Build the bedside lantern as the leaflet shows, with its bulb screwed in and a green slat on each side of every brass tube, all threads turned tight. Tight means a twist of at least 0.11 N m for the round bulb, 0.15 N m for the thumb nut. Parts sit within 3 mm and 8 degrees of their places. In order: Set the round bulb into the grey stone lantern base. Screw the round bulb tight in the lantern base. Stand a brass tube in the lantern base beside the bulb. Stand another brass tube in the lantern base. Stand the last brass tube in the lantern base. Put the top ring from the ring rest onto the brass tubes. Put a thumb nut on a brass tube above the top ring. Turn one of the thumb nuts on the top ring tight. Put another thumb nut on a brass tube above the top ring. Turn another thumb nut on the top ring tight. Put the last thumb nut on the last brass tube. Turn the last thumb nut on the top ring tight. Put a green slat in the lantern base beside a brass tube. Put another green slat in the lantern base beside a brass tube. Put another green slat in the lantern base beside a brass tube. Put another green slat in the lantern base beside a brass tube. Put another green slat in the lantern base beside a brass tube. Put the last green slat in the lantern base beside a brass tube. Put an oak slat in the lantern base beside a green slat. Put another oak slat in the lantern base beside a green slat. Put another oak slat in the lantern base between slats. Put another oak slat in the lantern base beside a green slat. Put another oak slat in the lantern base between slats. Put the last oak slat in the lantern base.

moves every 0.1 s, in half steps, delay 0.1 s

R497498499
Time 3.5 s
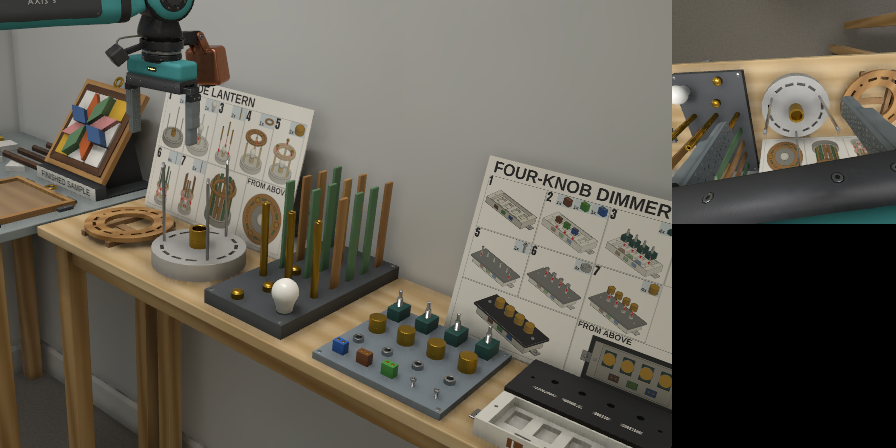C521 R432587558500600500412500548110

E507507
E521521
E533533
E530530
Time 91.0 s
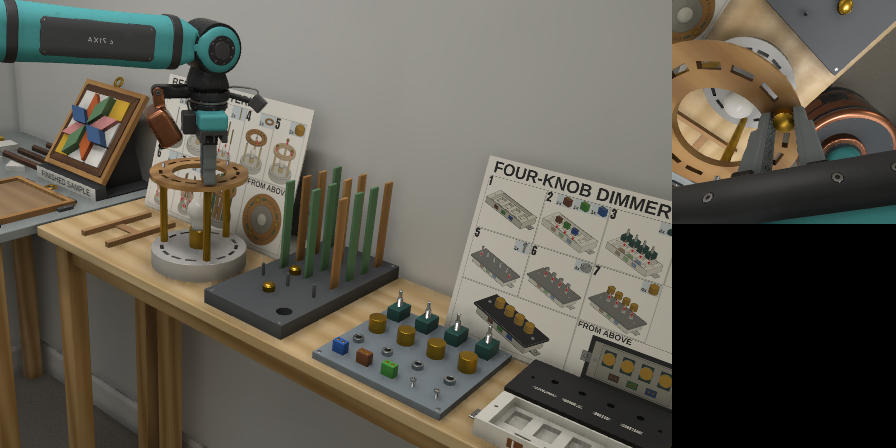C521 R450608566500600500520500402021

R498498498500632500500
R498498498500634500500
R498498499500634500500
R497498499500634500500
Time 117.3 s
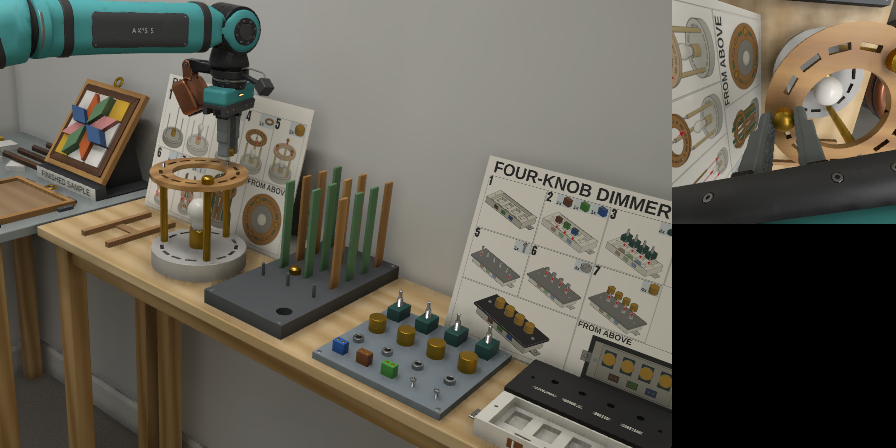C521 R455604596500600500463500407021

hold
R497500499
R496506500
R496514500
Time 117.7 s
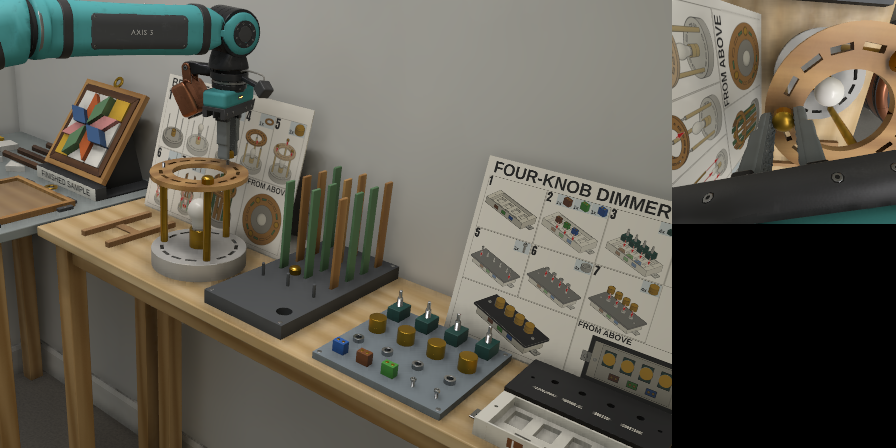C521 R454605596500600500463500407021

R497518499500506500500
R498514501500544500500
R498508501500588500500
R497502499500620500500
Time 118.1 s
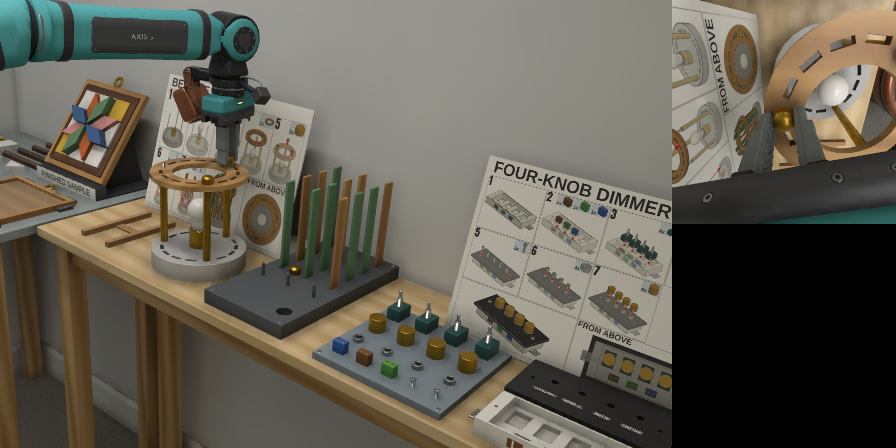C521 R454607596500600500443500418021

R499502498500630500500
R499502499500632500500
R498502499500634500500
R499502497500634500500
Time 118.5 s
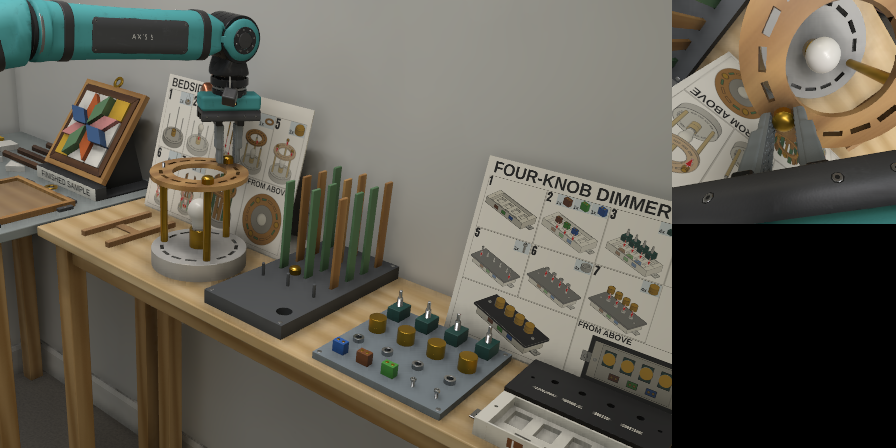C521 R455607597500600500401500484021

R498502498500634500500
R498502498500632500500
R497502497500634500500
R498502496500634500500
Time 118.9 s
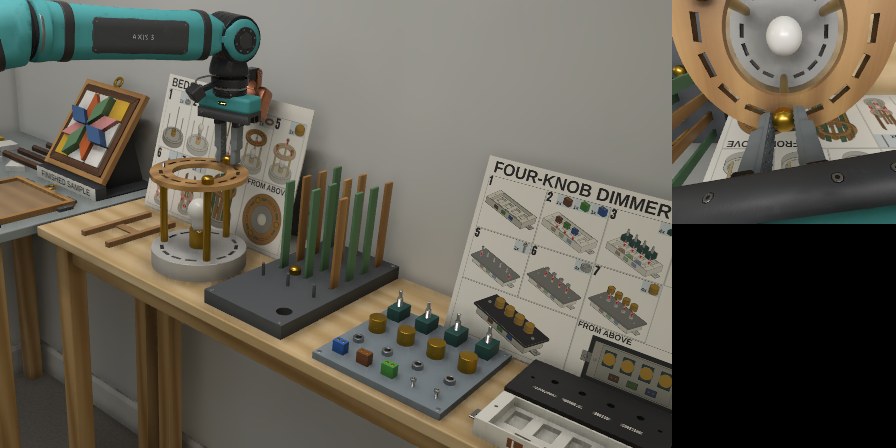C521 R455607596500600500420500560021

R498502497500634500500
R497502497500632500500
R497502496500632500500
R497502497500634500500
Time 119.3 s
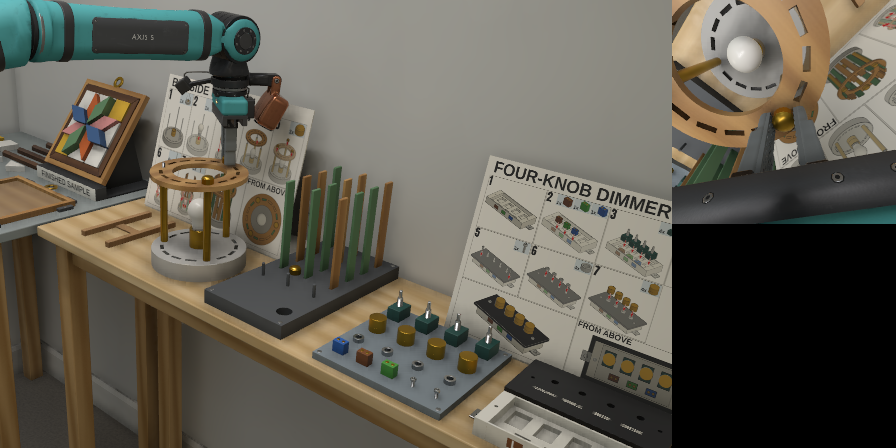C521 R455607596500600500489500599021

R496502498500634500500
R496502496500634500500
R497502497500634500500
R496502497498634501500
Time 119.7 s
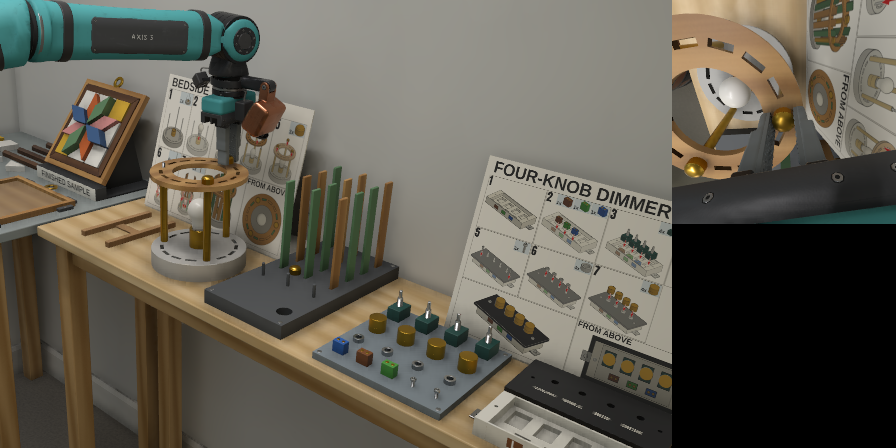C521 R455607596500600501565499576021

R496502498498634501500
R497502498499632502500
R496502498500632500500
R496502499500634500500
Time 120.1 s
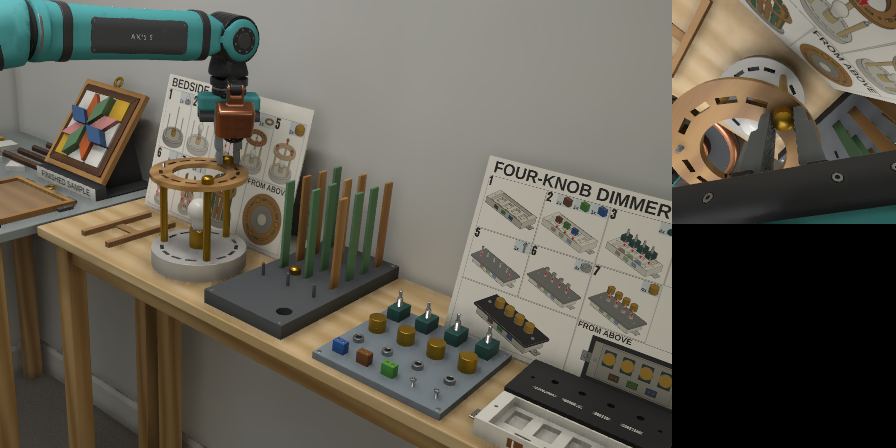C521 R455607596501600500600499496021

R496502498500626502500
R496502499500588502500
R497502499501546502500
hold
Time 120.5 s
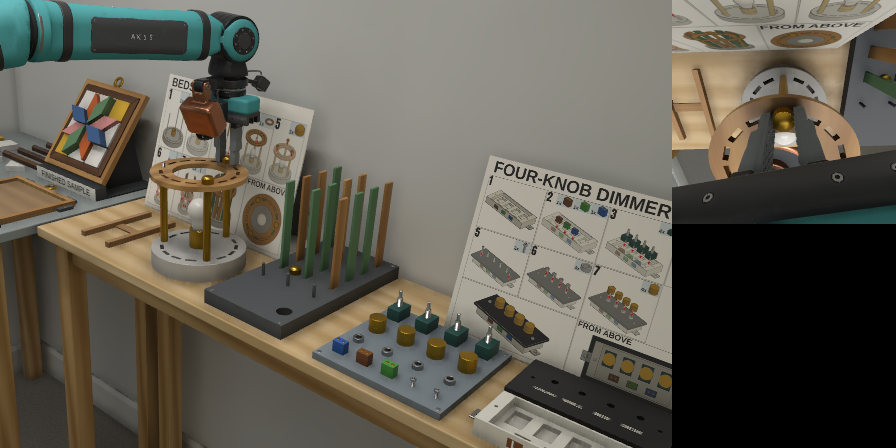C521 R454608596500600500587500450021

hold
hold
R497502499500500500510
hold
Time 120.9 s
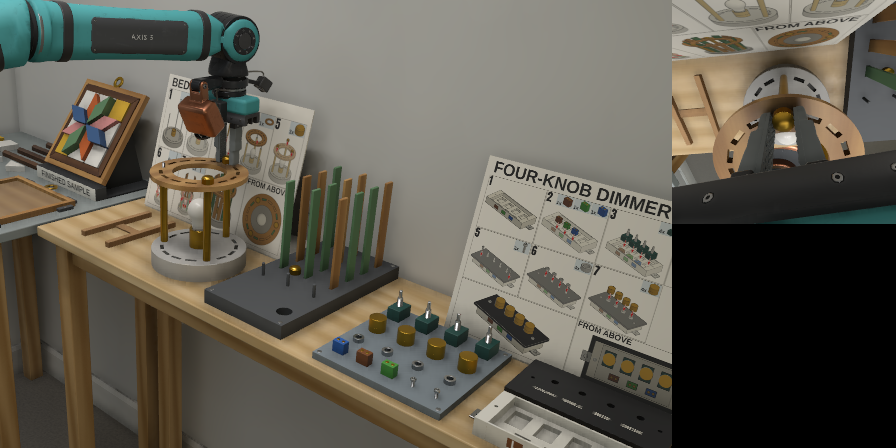C521 R454608596500600500586500449031

hold
hold
R496496498500492500500
R498496497500456500500
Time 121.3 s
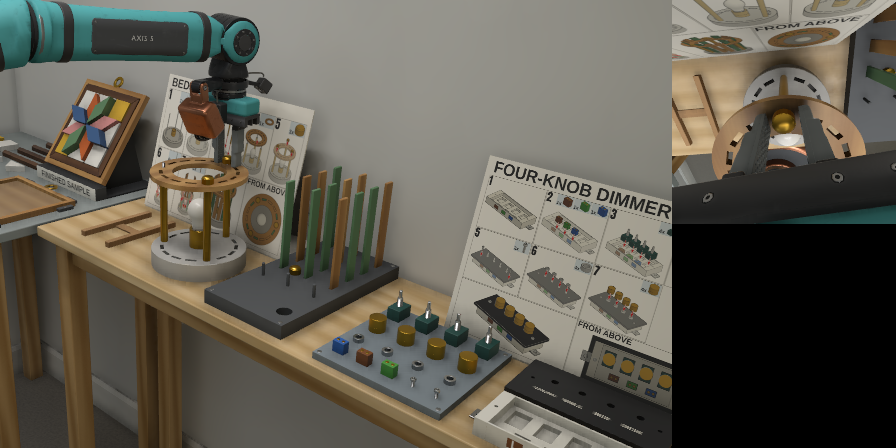C521 R454608596500600500586500450031

R499496498500416500500
R497496499500386500500
R498498501500376500500
R496498501500372500500
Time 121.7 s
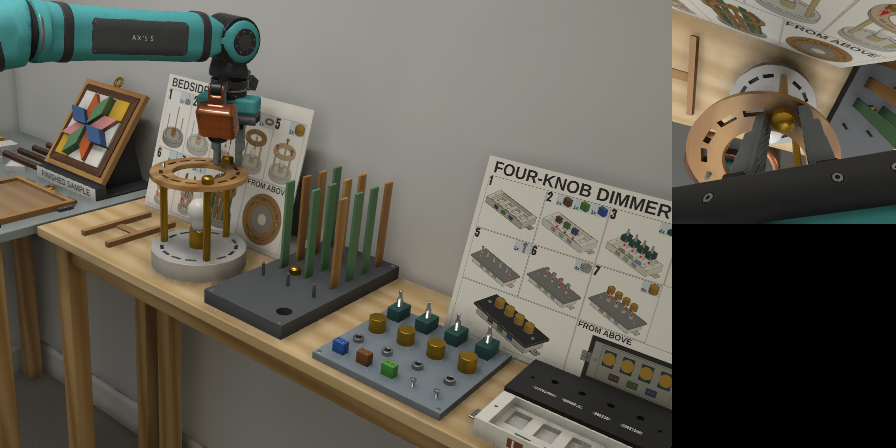C521 R455608596500600500600500506031

R498496500500372500500
R496496499501372498500
R496496498501372498500
R497496498501372498500
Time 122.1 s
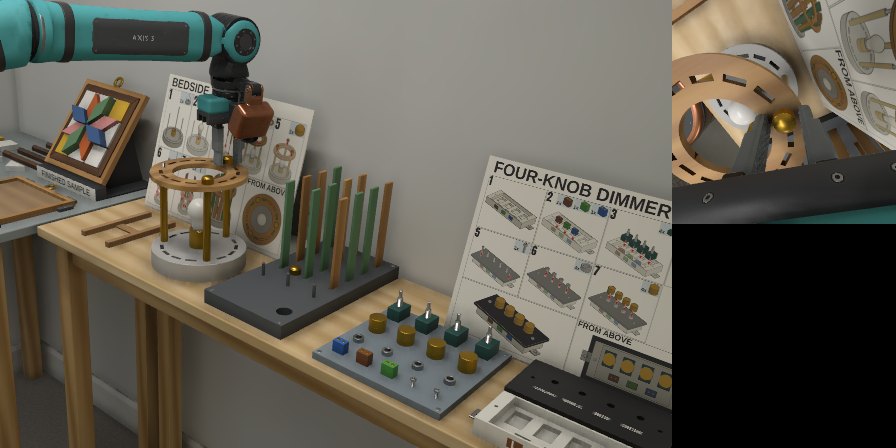C521 R454608596500600500566500575031

R499496498500374500500
R497496499500374500500
R497496499500374500500
R498496498500372500500
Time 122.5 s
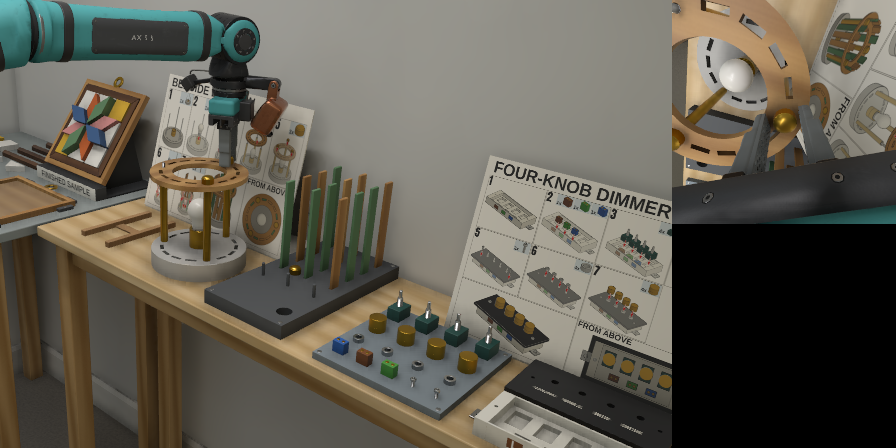C521 R454608596500600500494500600031

R498496500500372500500
R498498499502372501500
R498498499502372501500
R497496498500372500500
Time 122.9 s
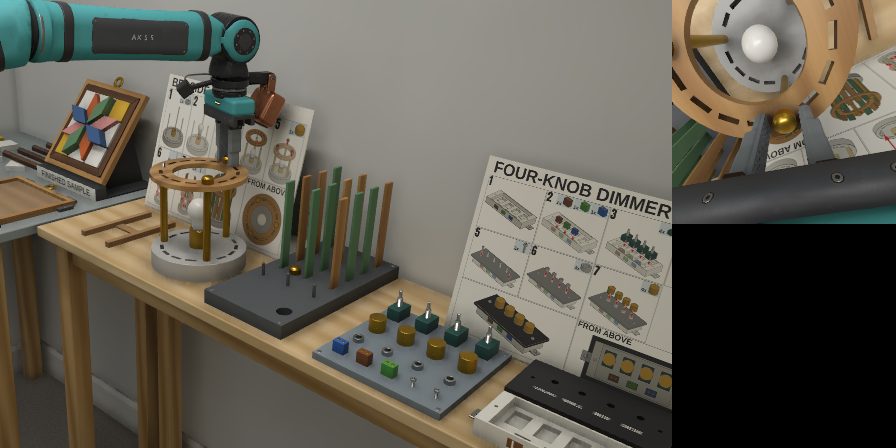C521 R455608596500600500425500566031

R497496500500372500500
R497496499500374500500
R497496499500374500500
R498496498500374500500
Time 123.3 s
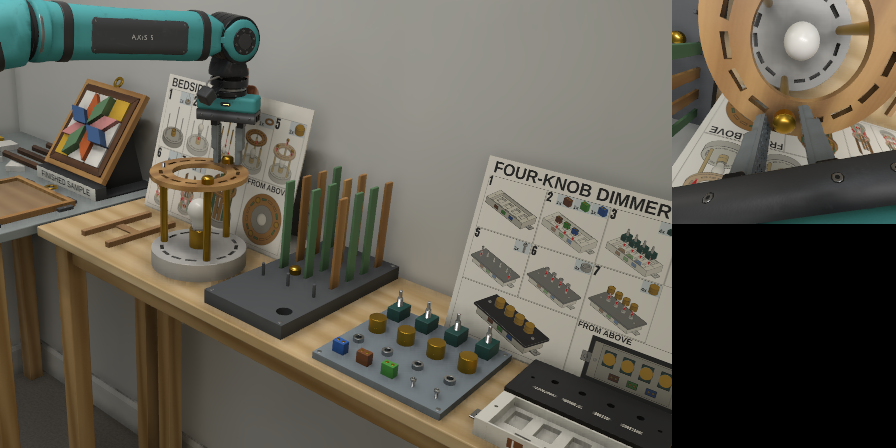C521 R455608596500600500400500494031

R498496500500372500500
R498498500500372500500
R498498499500372500500
R498496499500372500500
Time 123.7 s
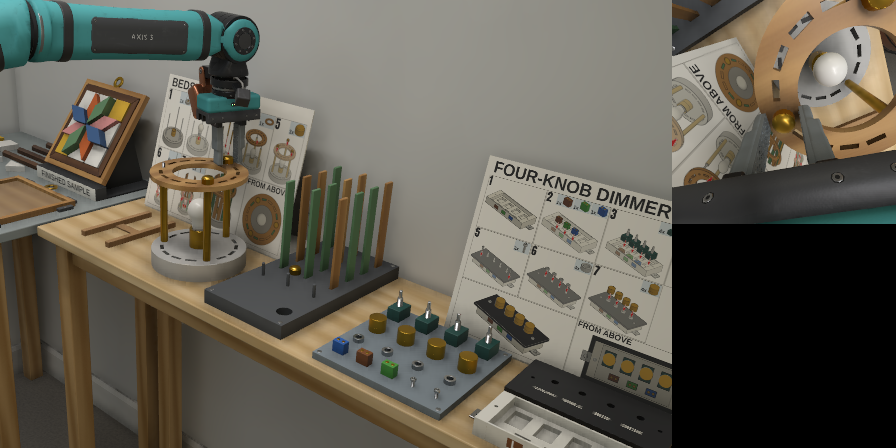C521 R455608596500600500433500425031

R497496500500372500500
R497496499500374500500
R497498499500380500500
R498496500500416500500
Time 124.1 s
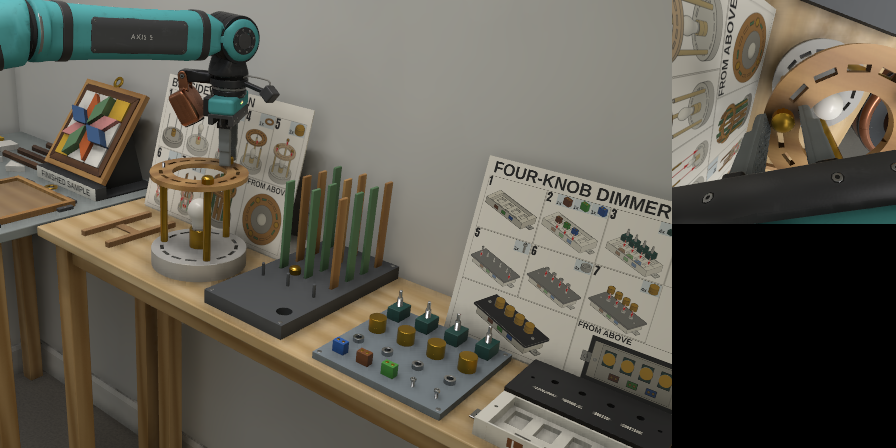C521 R455607596500600500504500400031

hold
R498496500498488500500
R496498499498498500480
hold
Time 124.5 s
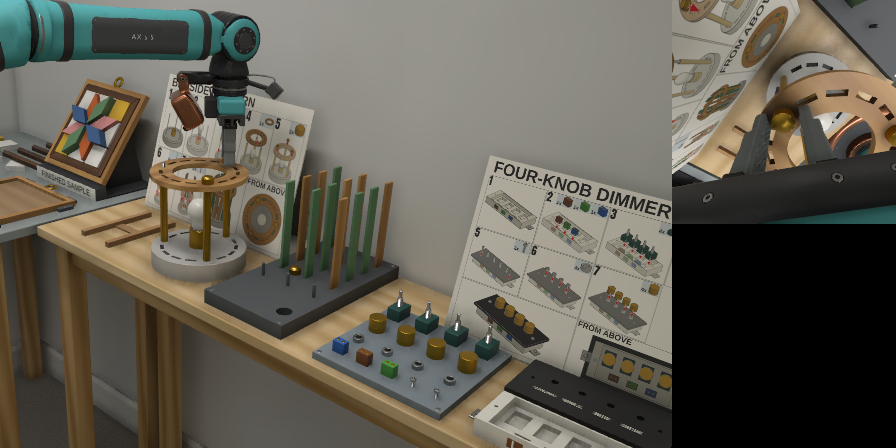C521 R455607596500600500523500403028

hold
hold
R499498498500508500500
R499498498500544500500
R498498498500586500500
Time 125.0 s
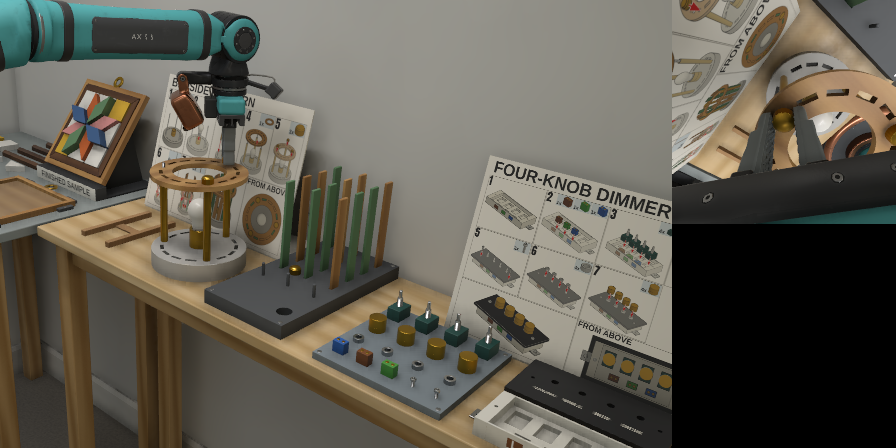C521 R455607596500600500520500402021

R498498498500614500500
R498498498500626500500
R498498498500628500500
R497498499500628500500
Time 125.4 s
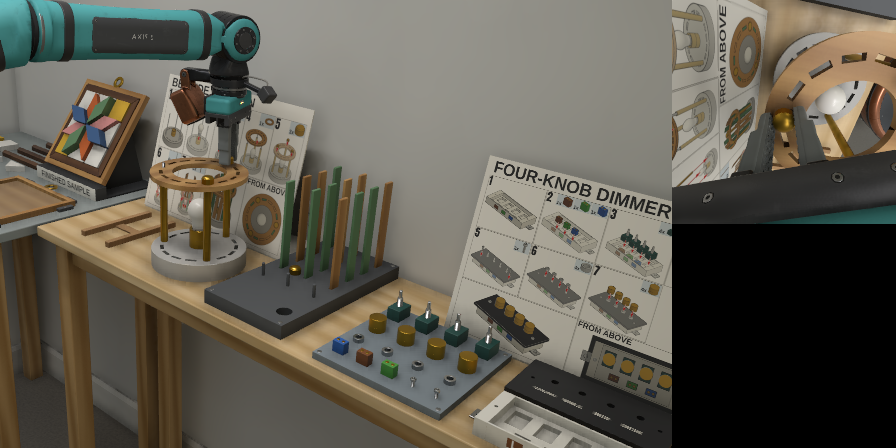C521 R455607596500600500455500411021

R496498498500628500500
R497498497500628500500
R497498498500628500500
R498498499500628500500
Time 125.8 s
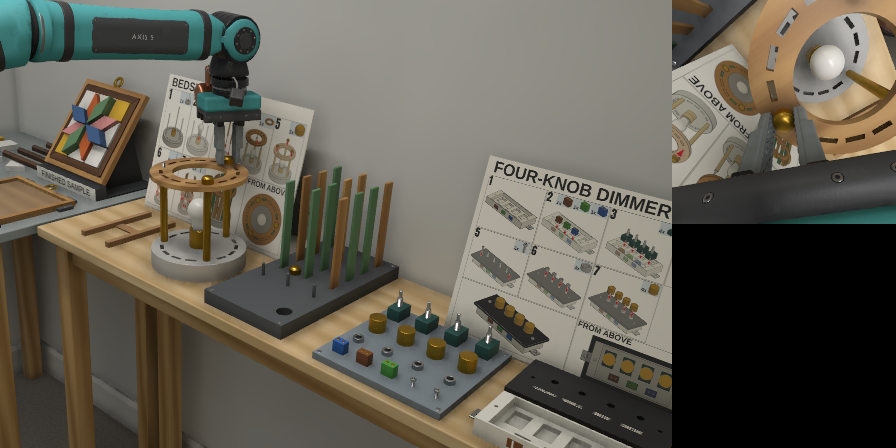C521 R455607596500600500405500469021

R498498498500628500500
R498498498500628500500
R498498498500628500500
R497498499500626500500
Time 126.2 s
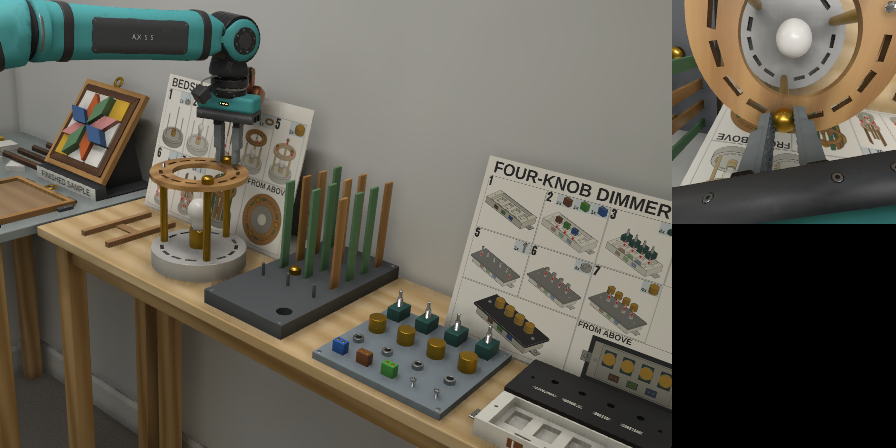C521 R455607596500600500411500545021

R499498498500626500500
R499498499500628500500
R498498499500628500500
R499498497500628500500
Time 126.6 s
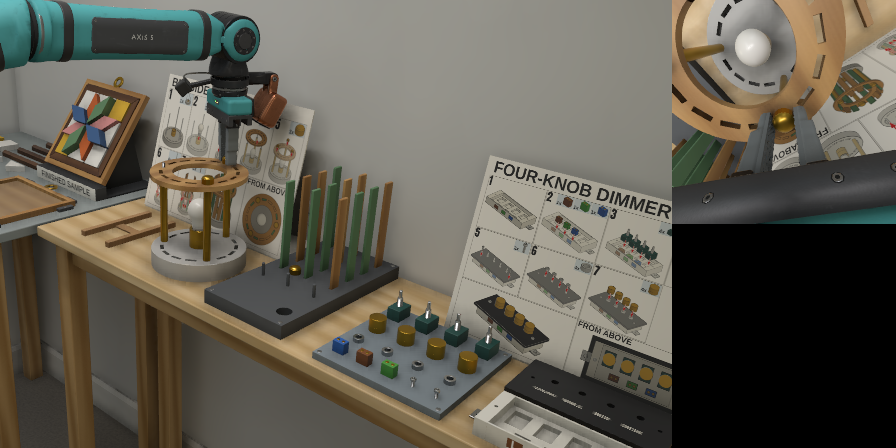C521 R455607596500600500469500595021

R498498498500628500500
R498498498500628500500
R498498498500628500500
R499498498500626500500
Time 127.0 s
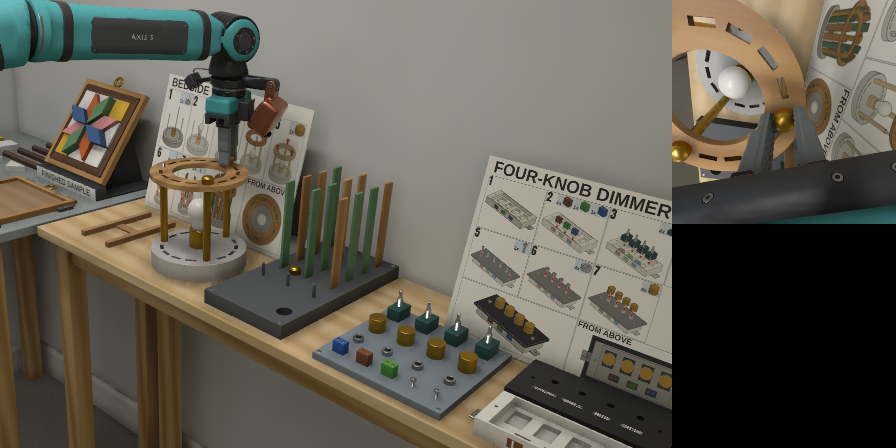C521 R455607596500600500545500589021

R498498497500626500500
R497498497500628500500
R500498497500628500500
R499498497499628502500
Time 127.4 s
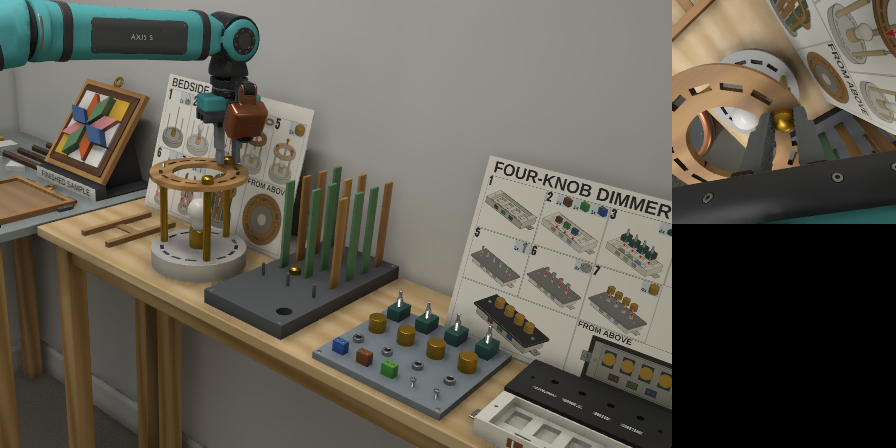C521 R455607596500600500595500532021

R498498498500628502500
R498498498500620500500
R498498498500584500500
hold
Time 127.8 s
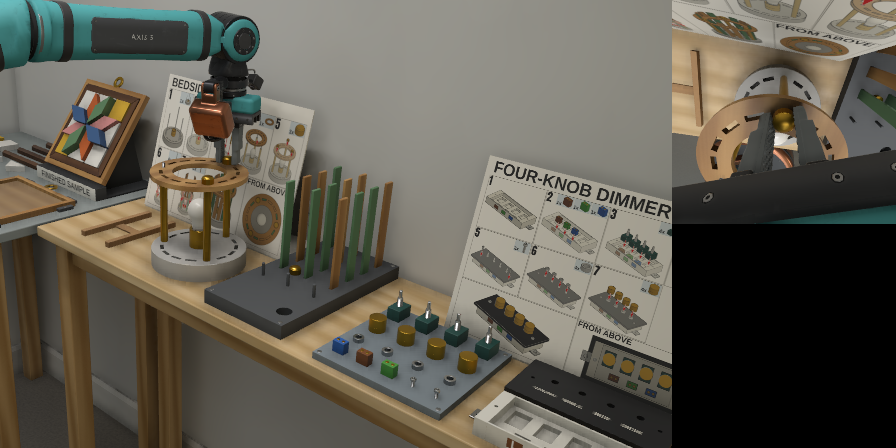C521 R455608596500600500591500458021

hold
R498498497500502500500
hold
R498498497500500500510
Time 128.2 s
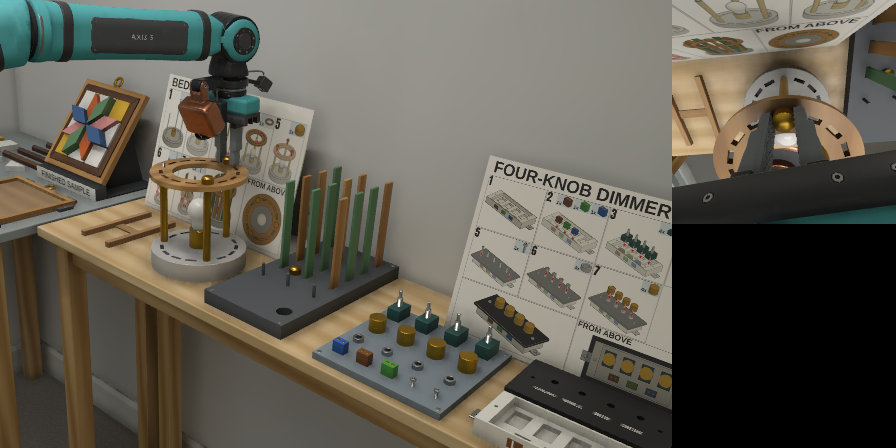C521 R455608596500600500586500448021

R498498497500500500509
hold
hold
R497496499500492500500
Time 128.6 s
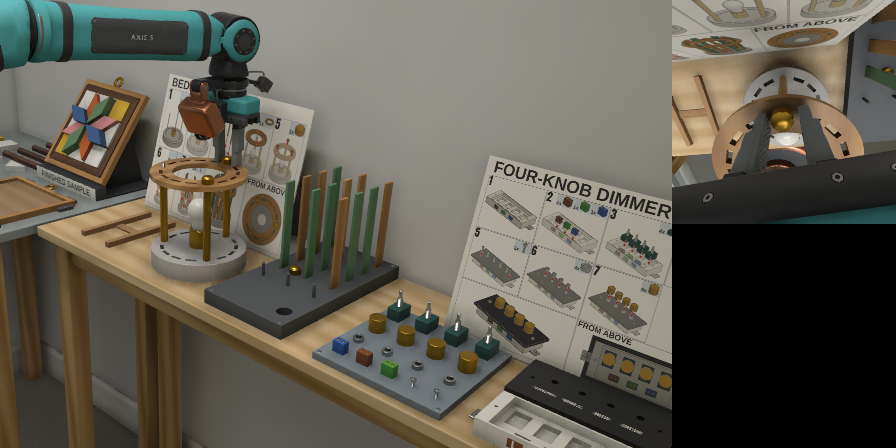C521 R455608596500600500586500448030

R497496499500456500500
R497496499500414500500
R497498499500386500500
R498498501499374498500
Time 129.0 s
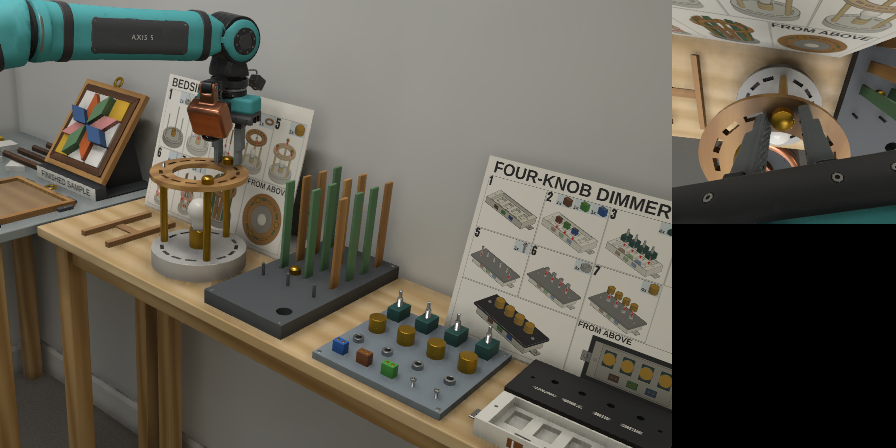C521 R455608596500600500599500487030

R498498500500372498500
R496496500500372498500
R496496499500374500500
R496496498500374500500
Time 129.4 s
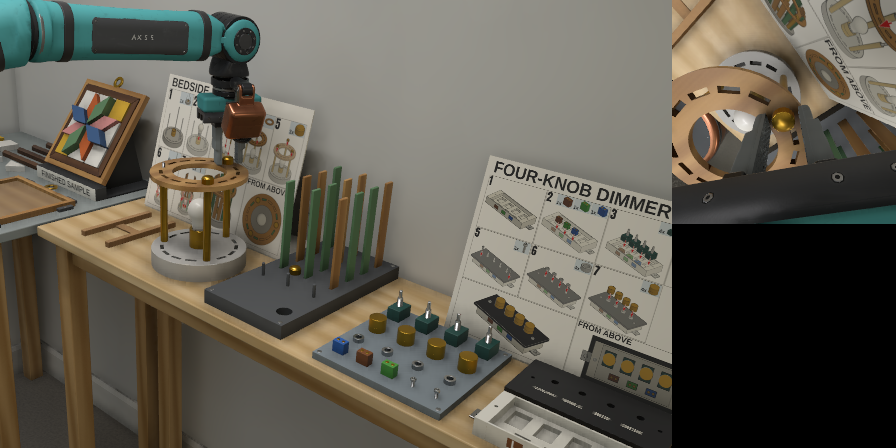C521 R455607596500600500579500561030

R498498499500372500500
R499498499500372500500
R497498499500372500500
R497496499502372499500
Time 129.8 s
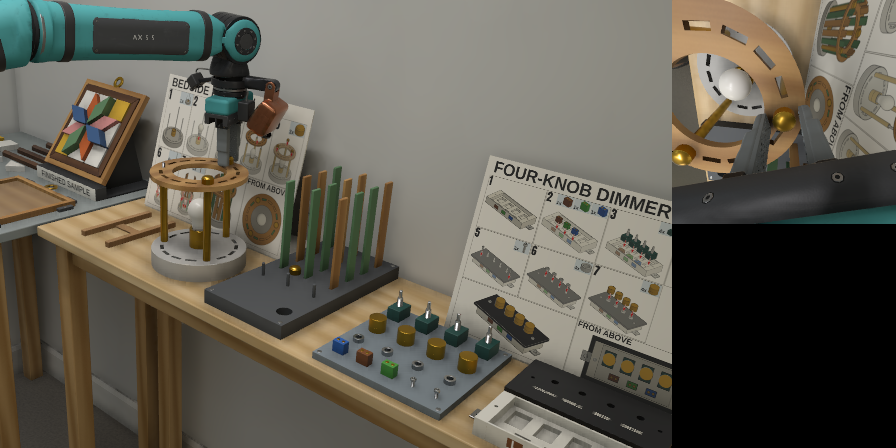C521 R455608596499600500513501599030

R496496499502372500500
R496496498502374498500
R498498499501374498500
R498498499500372500500
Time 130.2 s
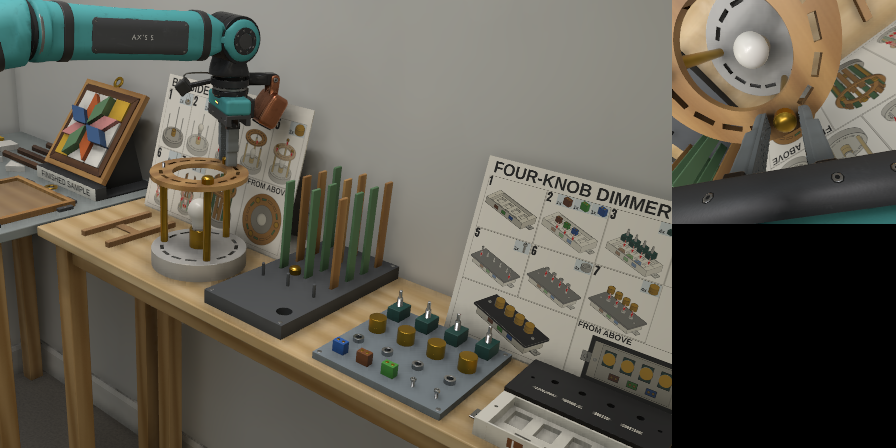C521 R455608596500600500432500573030

R497498500500372500500
R497498500500372500500
R497496499500374500500
R497496499500374500500
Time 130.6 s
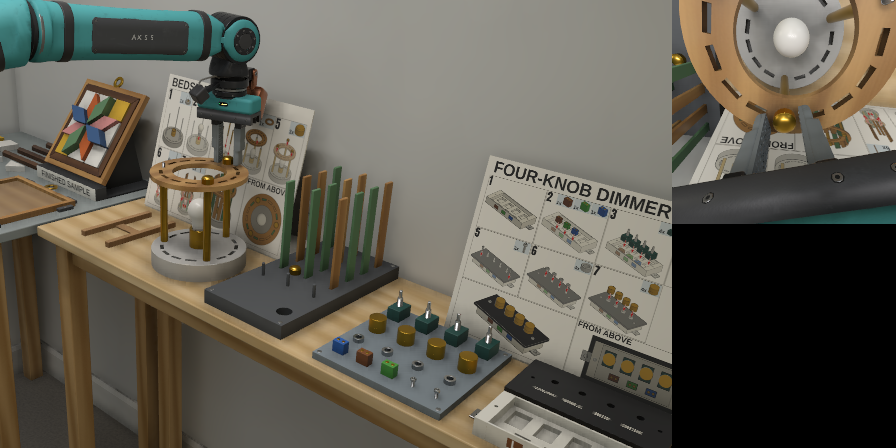C521 R455608596500600500401500514030

R498496498500372500500
R498498498500372500500
R498498500500372500500
R498498499500372500500
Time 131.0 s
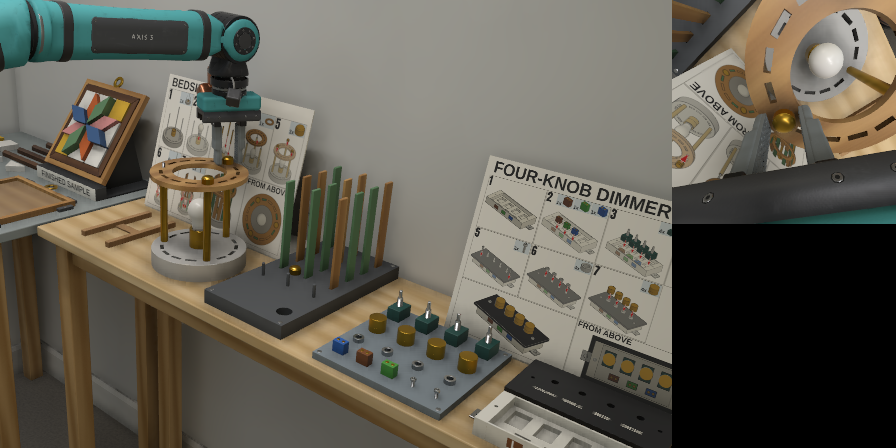C521 R455608596500600500420500440030

R497496500500372500500
R497496500500374500500
R497496499500374500500
R497498499500380500500
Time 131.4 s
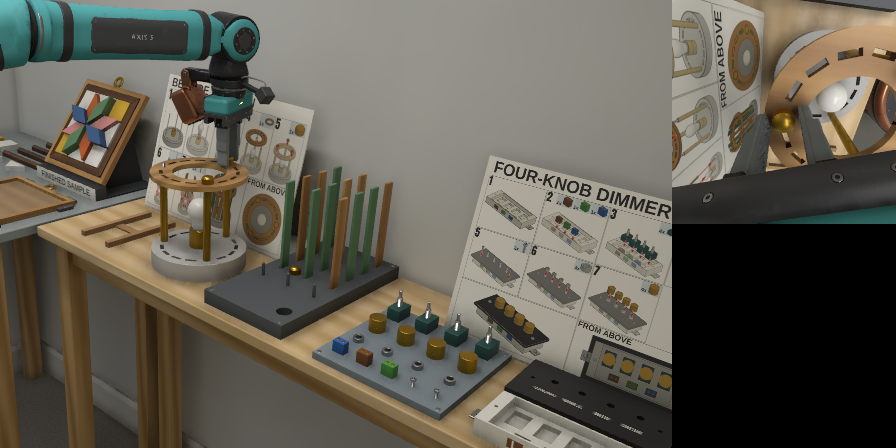C521 R455607596500600500486500401030

R498498498500416500500
R498498498498458500500
hold
R498498500500498500481
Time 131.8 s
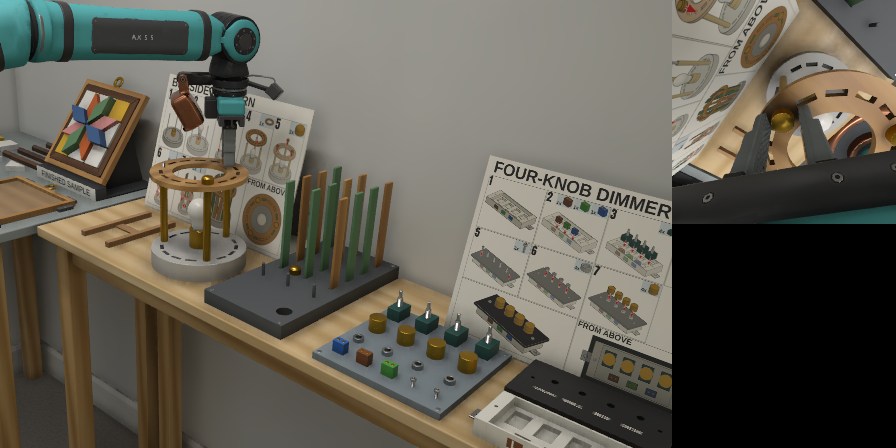C521 R455608596500600500523500403030

hold
R496496499
hold
R497496497500508500500
R497496497500544500500
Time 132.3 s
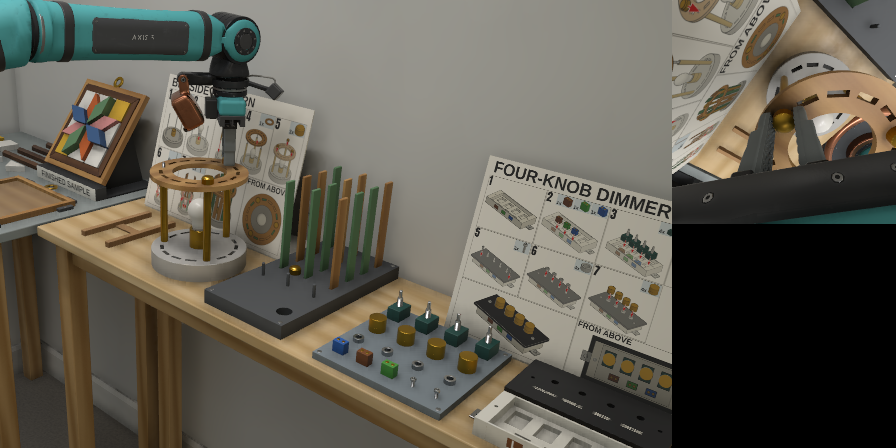C521 R455608596500600500523500403021

R497496497500586500500
R496496497500614500500
R496496498500626500500
R496496499500628500500
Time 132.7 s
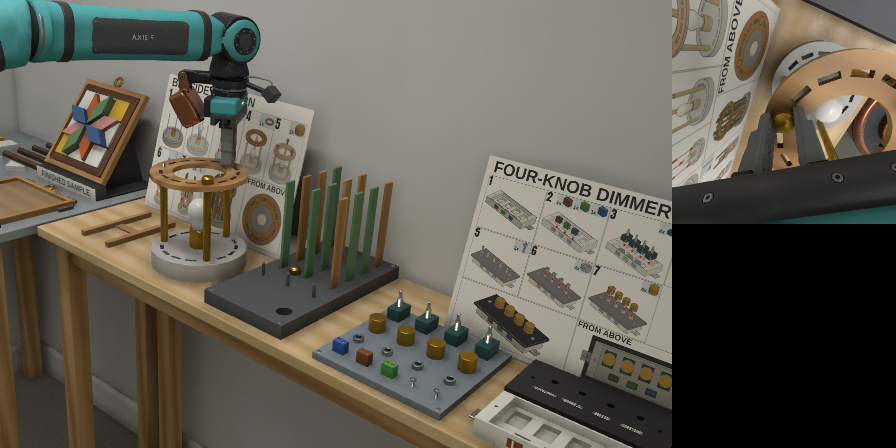C521 R455608596500600500473500404021

R497496499500628500500
R496496498500628500500
R496496498500628500500
R497496498500628500500
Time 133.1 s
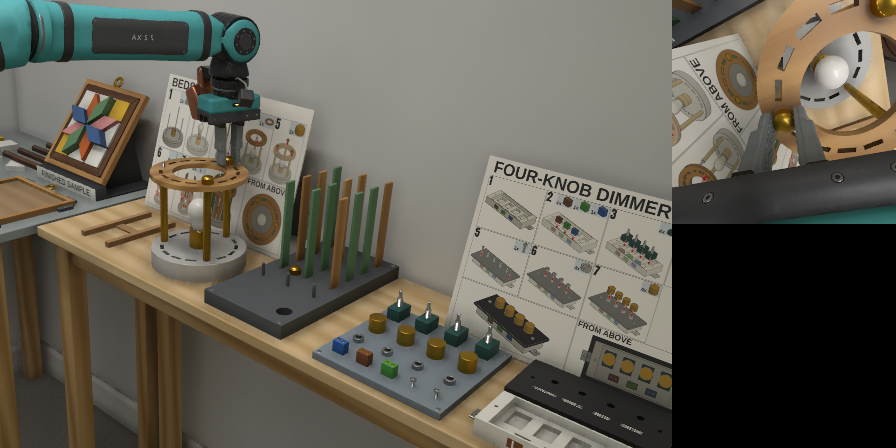C521 R455608596500600500413500451021

R498496499500628500500
R498496500500628500500
R498496500500628500500
R498496498500628500500
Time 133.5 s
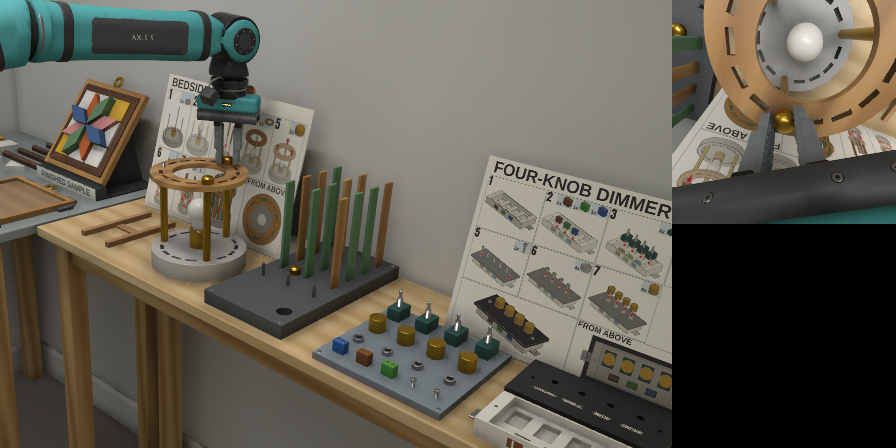C521 R455608596500600500404500527021

R497496499500628500500
R499496498500628500500
R499496499500628500500
R498496499500626500500
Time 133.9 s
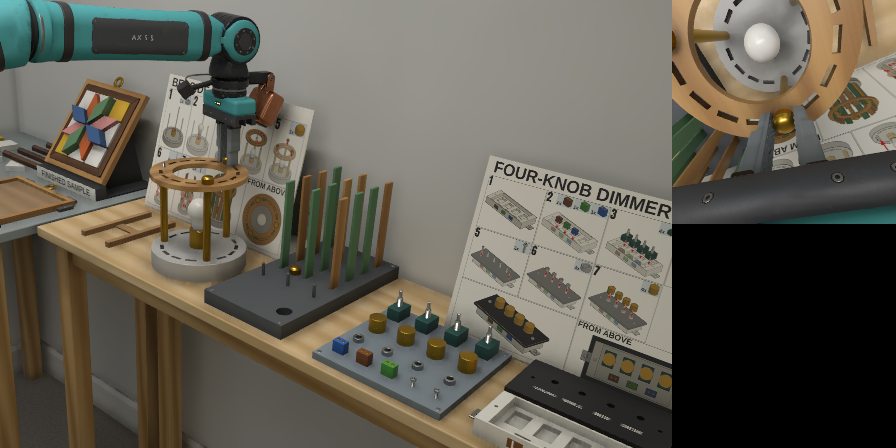C521 R454608596499600500451500587021

R498496499500626500500
R498496498500628500500
R500496498500628498500
R500496498500628498500
